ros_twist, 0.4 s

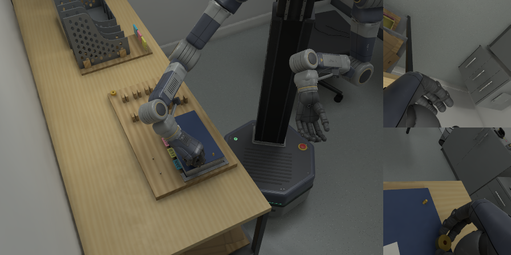R 527 -297 843, -1 -1 -100, 22 97 -1, 17, tips 15 31 124, 23 64 125, 6 63 125, -10 43 56, -22 42 50. L 460 103 979, 94 34 2, -4 6 100, 30, tips 15 -24 124, 21 -69 126, 4 -69 125, -13 -70 122, -28 -72 109. Base. Camera 1238 -129 1843, -64 -15 -75, -18 98 -3

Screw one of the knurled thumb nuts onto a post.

right_twist: {linear: {x: -0.003, y: 0.000, z: 0.002}, angular: {x: -0.01, y: 0.00, z: -2.09}}
right_gripper: {position: 0.002}
right_thumb: {thumb_x: 0.000, thumb_y: 0.000, thumb_z: 0.000}
right_index: {index_x: 0.000, index_y: 0.000, index_z: 0.000}
right_middle: {middle_x: 0.000, middle_y: 0.000, middle_z: 0.000}
right_ring: {ring_x: 0.000, ring_y: 0.000, ring_z: 0.000}
right_little: {little_x: 0.000, little_y: 0.000, little_z: 0.000}
left_twist: {linear: {x: -0.001, y: 0.000, z: 0.000}, angular: {x: 0.00, y: 0.00, z: 0.00}}
left_gripper: {position: 0.030}
left_thumb: {thumb_x: 0.000, thumb_y: 0.000, thumb_z: 0.000}
left_index: {index_x: 0.000, index_y: 0.000, index_z: 0.000}
left_middle: {middle_x: 0.000, middle_y: 0.000, middle_z: 0.000}
left_ring: {ring_x: 0.000, ring_y: 0.000, ring_z: 0.000}
left_little: {little_x: 0.000, little_y: 0.000, little_z: 0.000}
cmd_vel: {linear: {x: 0.000, y: 0.000}, angular: {z: 0.000}}
